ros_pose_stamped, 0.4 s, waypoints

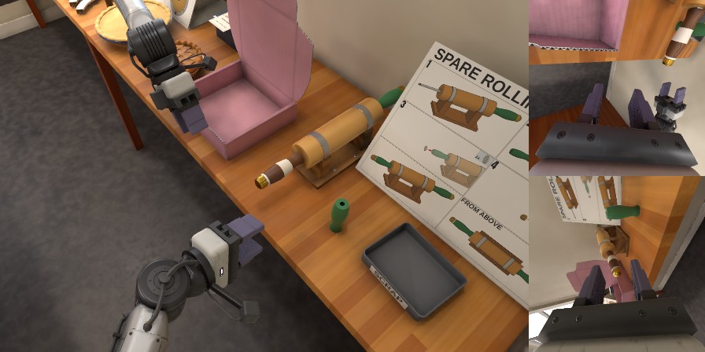R 450 -261 111, 91 33 -27, -20 -24 -95, 42. L 435 19 124, 15 -55 -82, 23 -79 57, 42. Base. Camera 360 -553 683, 23 56 -80, 92 -40 -2
right_pose: {position: {x: 0.4496, y: -0.2607, z: 0.1115}, orientation: {x: -0.686, y: 0.407, z: -0.384, w: 0.465}}
right_gripper: {position: 0.0416}
left_pose: {position: {x: 0.4352, y: 0.0185, z: 0.1239}, orientation: {x: 0.945, y: 0.134, z: 0.038, w: 0.297}}
left_gripper: {position: 0.0417}
base: {forward: 0.0000, left: 0.0000, turn_left: 0.000}

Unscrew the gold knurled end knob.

right_pose: {position: {x: 0.4476, y: -0.1674, z: 0.0830}, orientation: {x: -0.564, y: 0.428, z: -0.428, w: 0.562}}
left_pose: {position: {x: 0.4332, y: 0.0199, z: 0.1214}, orientation: {x: 0.945, y: 0.131, z: 0.038, w: 0.298}}
